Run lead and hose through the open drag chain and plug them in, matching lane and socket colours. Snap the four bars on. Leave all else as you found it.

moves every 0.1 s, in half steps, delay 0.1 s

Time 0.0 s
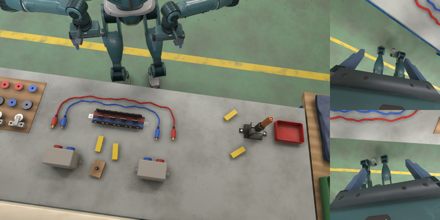C568 R426722413501600499401500484110e356680434 L511730419501600499401501484110e575686456

hold
B503502497
B512507490
B525513480
B536519470
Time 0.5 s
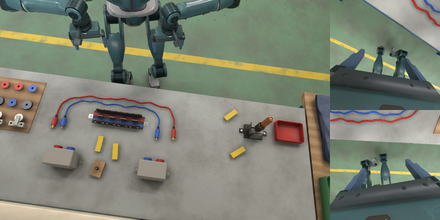C568 R426722411501600499401501486110e357680434 L511730415501600499401501486110e576686453

B545524463
B551527458
B554528456
B554527455
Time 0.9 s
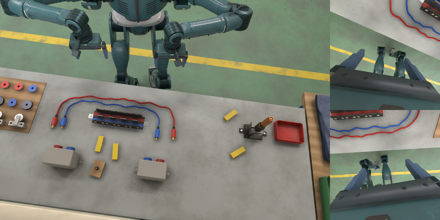C568 R429722397500600499400500498110e361680428 L513730391501600499400501498110e582686424

B552526457
B545523463
B536519470
B526514478
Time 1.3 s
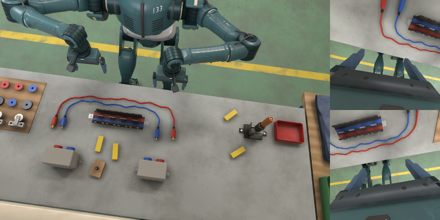C568 R429722381500600499401500510110e366680421 L512730366501600500400501510110e584686389

B514508488
hold
hold
hold
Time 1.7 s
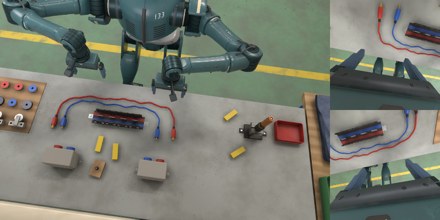C568 R428722378500600499401500513110e367680419 L511730359501600500401501513110e584686377

hold
hold
hold
hold
R487512489498500500460 L497510490498500500460
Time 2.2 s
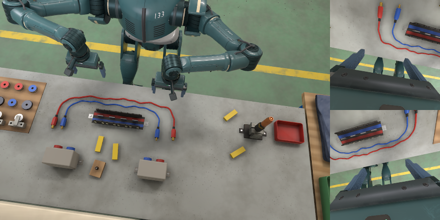C568 R428722378500600499401500513110e367680419 L511730360501600499401501513110e584686377

R470526474494500502460 L493520476494500502460
R451544457492498502460 L486532463490500503460
R436556444488498503460 L483542453488500503460
R428564436486498501460 L483550445488500501460
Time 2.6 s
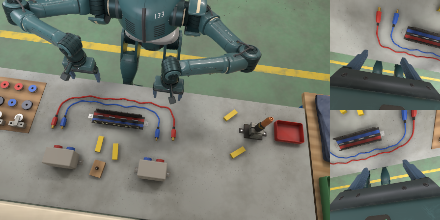C568 R423727373499600496401500512091e365684420 L509734355499600495401500513088e583688376

R426566434486498501460 L482550443486500501463
R426566436486498503460 L480548443484500503500
R426566434484498503467e489524515 L482550443486498503500
R428564434484498503500 L483550445486498501500
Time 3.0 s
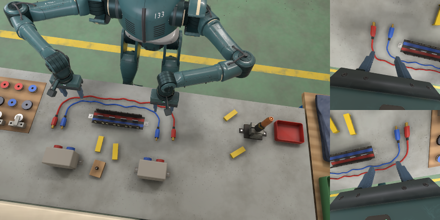C568 R407741359499599486401500511055e361692424 L505745343498599486401500513052e579693373

R430564438486498503500 L483550447486500501500
R441562450488498501500 L485550455488500503500
R456556461490500501500 L490546467490500503500
R475546478 L495540482
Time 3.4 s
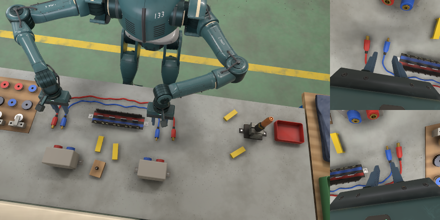C568 R392755346498597477400500510031e360697425 L502756332497597477401500512042e574698370

R491538491 L498534494
R500520498 L500518498
L500506500
hold
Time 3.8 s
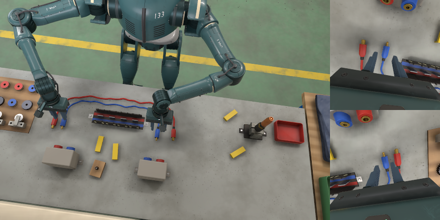C568 R389763343498597475401500510031e361700424 L501763329497597475401500512042e573702370

hold
hold
R500516498 L498516498
R500534494 L496534494e492508496
R500544492 L496544492
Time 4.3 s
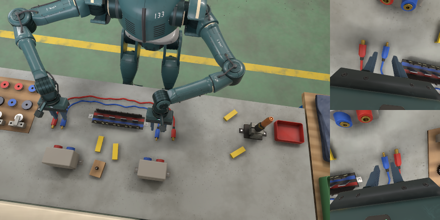C568 R389764343497597474401500510031e361700424 L501764329497597474401500512042e573702370

R498542492 L498542492
R500536496 L500536494
R500528496 L500528496
R500516498 L500516500
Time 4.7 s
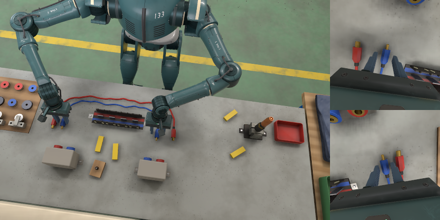C568 R389773341498597475401500511031e362703421 L500773327497597474401500512042e571706369

hold
hold
R500500500500500500469 L500500498500502500460
L500500498500502500460
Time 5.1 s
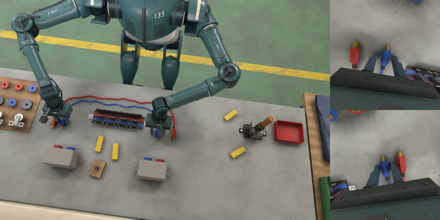C568 R389775341498597475401500510031e362704421 L500775327497597474401500512042e571707369

L500500500500500500465
hold
hold
hold
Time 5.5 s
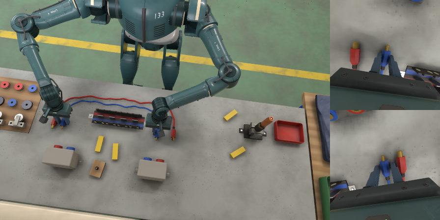C568 R389775341498597475401500510031e362704421 L500775327496597474401500513020e571707369

hold
hold
hold
hold
R500478498496500500500 L500478498498500500500
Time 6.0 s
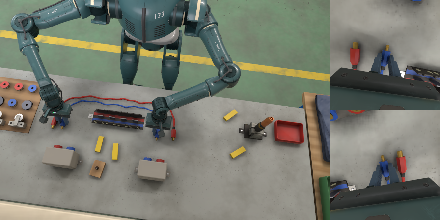C568 R389775341498597475401500510020e362704421 L500775327496597474401500513020e571707369

R500452496494500500500 L500452496494500500500
R502424496492502500500e495472512 L502424496492500500500
R504406494490502503500e495464514 L502408494490500501500
R503398490488500503500 L503400490488500501500
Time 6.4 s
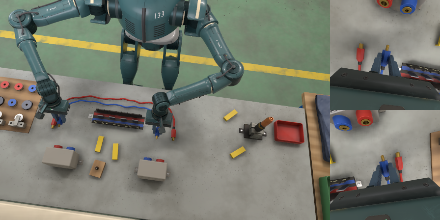C568 R389763340497595470401500511020e361701423 L500763326496595470401500513020e572702369

R507404484488500501500 L507406484488502501500
R516428465486500501500 L514426463486502503500
R523460452484502501500 L523458447484500503500
R523486452486502503500 L523486449486500501500
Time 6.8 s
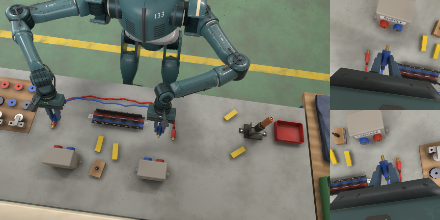C568 R392745335496592460401500511020e361695424 L502745321494592460401500514020e575694371

R518500465490500501500 L518500463490502501500
R509502481 L509504479
L504502492498500500500
L500500500
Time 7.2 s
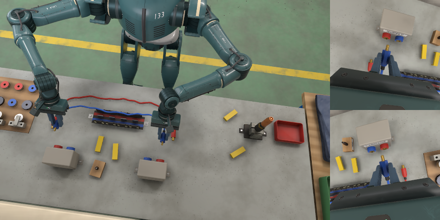C568 R395745328495589455401500512020e363695419 L506745314494589455401500514020e577695372

hold
hold
hold
R497504478 L497502478
R493508458 L493508458
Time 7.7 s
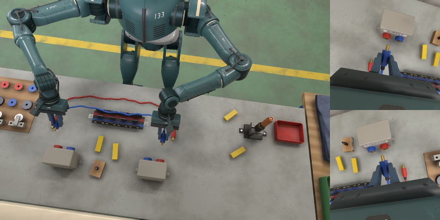C568 R395745329495589455401500512020e363695419 L506745314494589455401500514020e577695372

R495524458 L493524458
R496536472 L496538472
R497546486 L499546484
R504550492500500502500 L496550494500500500500
